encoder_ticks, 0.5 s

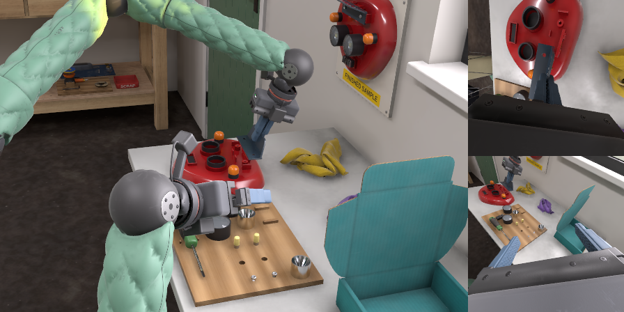R joints 58 23 -26 129 -113 84 -12, 653 8 1091, 44 79 -43, 87 -26 42, 110. L joints -32 119 22 97 118 -97 -54, 651 606 914, -38 4 -93, 88 32 -34, 3. Torso joints 460. Camera 741 -808 1608, -9 88 -47, 99 12 4
2708,2312,1747,3511,767,3006,1914,110,1686,3407,2302,3150,3386,949,1429,3,460

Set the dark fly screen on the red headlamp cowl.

2707,2313,1748,3511,767,3005,1913,110,1719,3352,2261,3135,3321,930,1366,0,460
